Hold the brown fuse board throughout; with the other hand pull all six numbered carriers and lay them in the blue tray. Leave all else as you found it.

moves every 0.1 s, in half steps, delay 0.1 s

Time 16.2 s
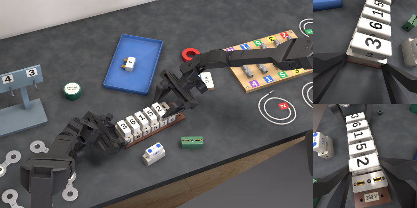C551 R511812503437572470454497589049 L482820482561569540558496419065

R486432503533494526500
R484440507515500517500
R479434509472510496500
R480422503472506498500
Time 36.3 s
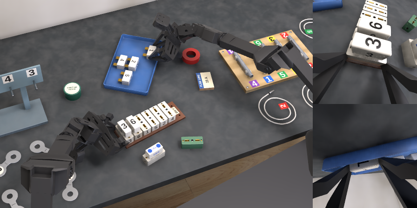C551 R506819574426565519472496404059 L482820483561569540559496419065

R504396494504502508508
R504350468493508512500
R499320442477514517500
R493322413455526519500
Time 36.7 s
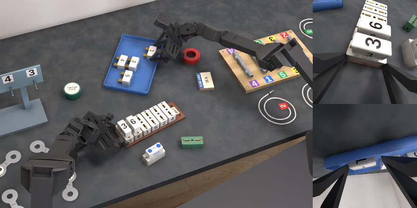C551 R509813572427566518469491405066 L482820483561569540559496419065

R488346389435534518500
R487376377421540515500
R487396373413544513500
R487412375411548511500
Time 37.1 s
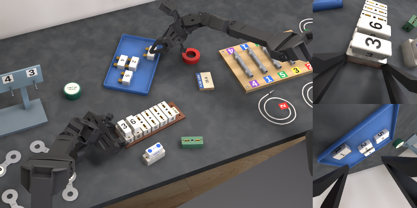C551 R508797556425566508452454425066 L482820483561569540559496419065

R487422377409550507500
R485432375410552501500
R483440375408550497500
R481448375408550493500
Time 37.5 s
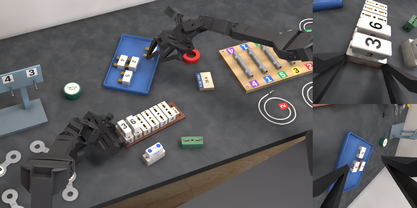C551 R507793537426567494435427478066 L482820483561569540559496419065

R479456375408552489500
R479472377411554481500
R475488376411554475500
R469500380411554473500
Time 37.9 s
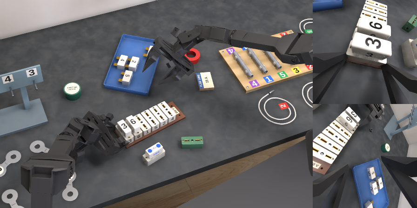C551 R504794518430569480430440539066 L482820483561569540559496419065

R460506388416554471500
R458524399424550470500
R455536413434542470500
R456528435453532479500
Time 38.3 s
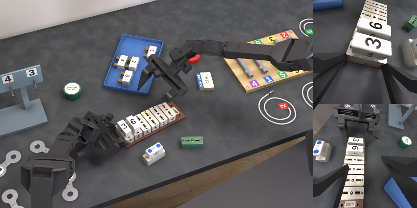C551 R500799500436570468441482579066 L482820483561569540559496419065

R460518460473522490500
R467506480486512497500
R474494493
R480486497
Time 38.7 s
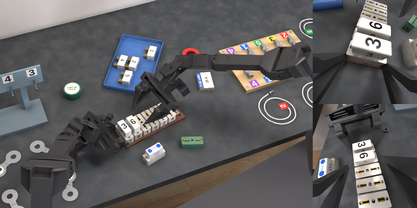C551 R495806493438570463451502587066 L482820483561569540559496419065

hold
hold
hold
R478486493
